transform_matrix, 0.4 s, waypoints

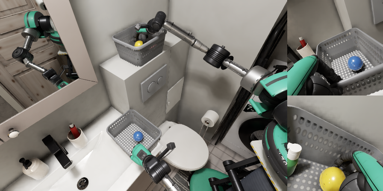R 544 -677 1225, 19 -9 -98, 47 -87 17, 52, tips 15 13 124, 24 81 125, 6 80 125, -10 43 56, -22 42 51. L 566 -149 943, -3 -33 -94, -72 66 -20, 0, tips 16 -36 125, 26 -49 125, 6 -52 125, -10 -43 56, -22 -42 51. Camera 540 167 1678, 0 -69 -72, -100 5 -5
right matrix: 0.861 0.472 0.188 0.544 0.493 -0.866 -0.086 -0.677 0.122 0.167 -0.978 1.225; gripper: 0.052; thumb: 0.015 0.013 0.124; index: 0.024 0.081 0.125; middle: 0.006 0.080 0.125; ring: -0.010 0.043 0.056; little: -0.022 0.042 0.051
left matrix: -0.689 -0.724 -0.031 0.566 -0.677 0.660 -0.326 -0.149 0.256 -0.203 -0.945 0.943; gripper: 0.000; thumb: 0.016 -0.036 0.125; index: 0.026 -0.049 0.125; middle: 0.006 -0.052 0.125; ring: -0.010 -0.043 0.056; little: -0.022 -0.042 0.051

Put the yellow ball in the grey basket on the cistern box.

right matrix: 0.861 0.472 0.188 0.544 0.493 -0.866 -0.086 -0.677 0.122 0.167 -0.978 1.218; gripper: 0.037; thumb: 0.015 0.028 0.122; index: 0.023 0.073 0.124; middle: 0.006 0.073 0.123; ring: -0.010 0.043 0.055; little: -0.021 0.041 0.052
left matrix: -0.692 -0.721 -0.031 0.565 -0.675 0.661 -0.328 -0.149 0.257 -0.206 -0.944 0.943; thumb: 0.019 -0.055 0.118; index: 0.021 -0.039 0.121; middle: 0.006 -0.051 0.124; ring: -0.011 -0.042 0.056; little: -0.021 -0.042 0.051
